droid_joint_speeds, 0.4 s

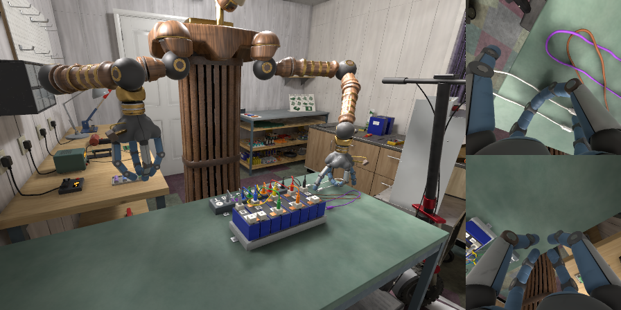R joints 87 82 -91 124 83 -93 -154, 502 -465 250, 0 0 -100, -98 -19 0, 30, tips 0 -25 179, 25 0 179, 0 25 179, -24 0 179. L joints 69 92 -132 115 72 -50 -139, 500 426 13, 0 -1 -100, 98 -18 0, 0, tips 0 6 164, 115 0 177, 0 -9 164, -117 0 176. Torso joints 438. Base. Camera 1189 -501 529, -84 42 -33, 45 90 1

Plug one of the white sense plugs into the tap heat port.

[0.00, 0.00, 0.00, 0.00, 0.01, 0.00, 0.00, 0.84, 0.000, 0.000, 0.000, 0.000, 0.000, 0.000, 0.000, 0.000, 0.000, 0.000, 0.000, 0.000, 0.00, 0.00, 0.00, 0.00, 0.00, 0.00, 0.00, 1.00, 0.000, 0.000, 0.000, 0.000, 0.000, 0.000, 0.000, 0.000, 0.000, 0.000, 0.000, 0.000, -0.003, 0.000, 0.000, 0.000]
